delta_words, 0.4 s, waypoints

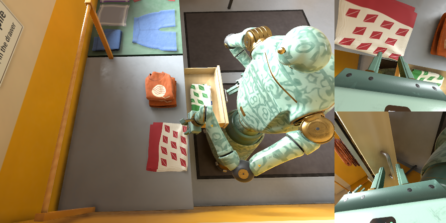R 423 1160 671, -80 55 -24, 57 82 2, 31. L 95 995 347, -36 93 -1, -2 0 100, 44. Base. Camera 1896, -1 91 41, 100 1 0

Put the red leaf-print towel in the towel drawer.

R right 10 up 60 away 50 tipaway 5 cw 6 tipleft 4 open 4 L right 0 B500500500
